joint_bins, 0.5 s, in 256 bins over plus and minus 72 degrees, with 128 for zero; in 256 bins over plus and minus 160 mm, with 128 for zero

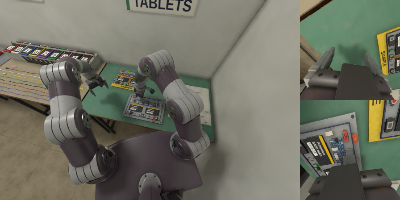R joints -20 36 23 89 0 32 -44, 458 -44 29, 1 0 -100, 90 -43 1, 0. L joints 6 40 19 71 0 50 23, 545 243 87, 1 0 -100, 50 -87 1, 94. Torso joints 679. Base. Camera 7 -13 720, 51 -11 -85, -21 -98 0

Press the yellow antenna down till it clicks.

128 123 126 130 128 132 129 73 128 127 128 129 128 127 128 255 128 128 128 128
